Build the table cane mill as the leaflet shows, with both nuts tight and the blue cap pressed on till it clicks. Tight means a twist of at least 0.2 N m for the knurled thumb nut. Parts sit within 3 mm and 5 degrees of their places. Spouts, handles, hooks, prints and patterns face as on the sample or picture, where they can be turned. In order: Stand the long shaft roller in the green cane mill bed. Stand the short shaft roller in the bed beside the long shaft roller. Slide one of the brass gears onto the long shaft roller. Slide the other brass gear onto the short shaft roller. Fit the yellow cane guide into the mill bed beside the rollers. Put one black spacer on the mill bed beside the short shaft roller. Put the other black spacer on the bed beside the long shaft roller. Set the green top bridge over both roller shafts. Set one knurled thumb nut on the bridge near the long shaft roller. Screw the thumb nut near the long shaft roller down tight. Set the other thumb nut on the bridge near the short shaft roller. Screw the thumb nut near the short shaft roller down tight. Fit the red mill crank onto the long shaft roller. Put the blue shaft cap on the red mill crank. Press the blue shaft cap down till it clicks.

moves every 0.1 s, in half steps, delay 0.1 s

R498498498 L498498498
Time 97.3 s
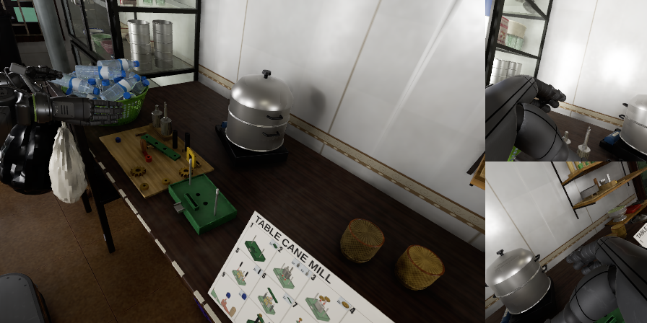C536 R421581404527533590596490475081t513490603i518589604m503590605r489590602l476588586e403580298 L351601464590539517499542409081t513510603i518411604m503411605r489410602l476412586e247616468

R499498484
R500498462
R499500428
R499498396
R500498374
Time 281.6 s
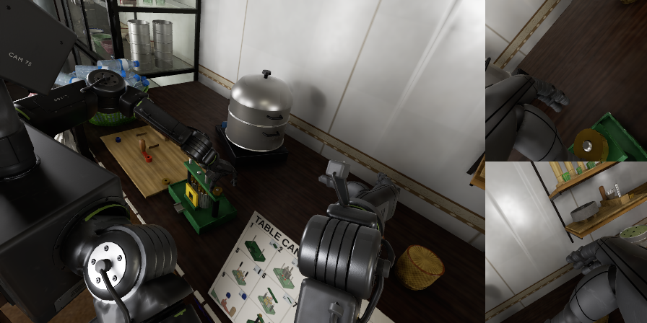C536 R557564333498533594599490505081t513490603i518589604m503590605r489590602l476588586e520613246 L505649415500600500416500446074t511506604i520419606m505419606r492466556l482467550e416582422

L546498501t500497501
L541498475t501497501
L525498456t504497501
L503498448t509499501
L477500449t510504500e494492502
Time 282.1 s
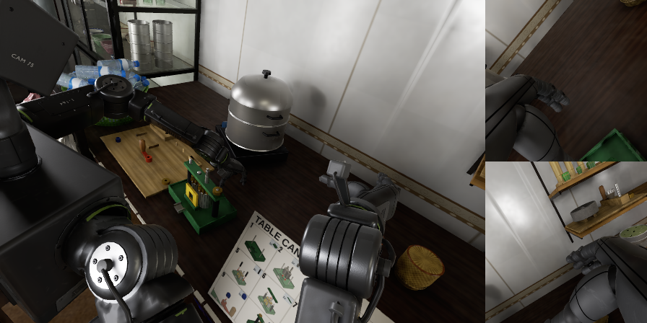C536 R557564333498533594599490505081t513490603i518589604m503590605r489590602l476588586e520613246 L513649413500600500416500446065t507496605i520419606m505419606r492466556l482467550e422583418

L454498469t507508499e475488514
L439498492t503509499e461484521
L446498507t500507499
L468500508t498502500
Lt497499500
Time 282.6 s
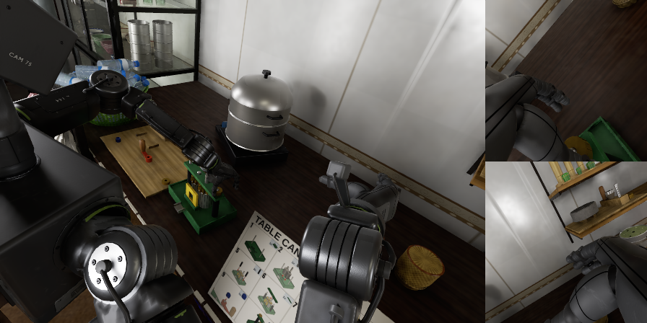C536 R557564333498533594599490505081t513490603i518589604m503590605r489590602l476588586e520612246 L505649409501600500416501446072t516503604i520419606m505419606r492466556l482467550e417581421

hold
L498498498t498498500
hold
hold
hold
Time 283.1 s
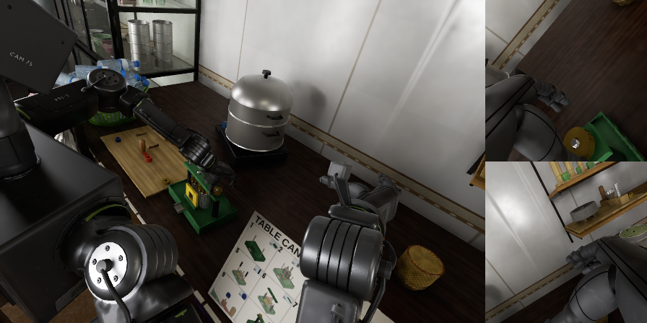C536 R557564333498533594599490505081t513490603i518589604m503590605r489590602l476588586e520612246 L504649409500600500416500446070t513502604i520419606m505419606r492466556l482467550e416581422

L496498500
hold
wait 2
L499498522
L503498542
L517500551
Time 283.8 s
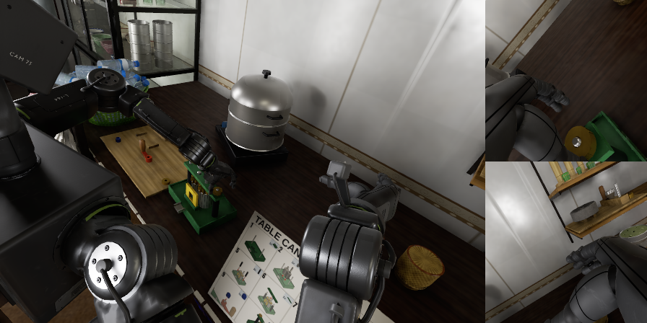C536 R557564333498533594599490505081t513490603i518589604m503590605r489590602l476588586e520612246 L504649412500600500416500446070t513502604i520419606m505419606r492466556l482467550e415581422

L529500546
L526498528
L513498513
hold
hold
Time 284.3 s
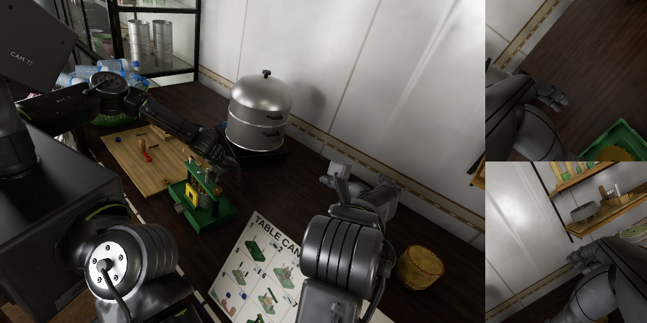C536 R557564333498533594599490505081t513490603i518589604m503590605r489590602l476588586e520613246 L508649419500600500416500446070t512502604i520419606m505419606r492466556l482467550e417583422

hold
L515498487
L532498472
L535498456e544500475
L524498444
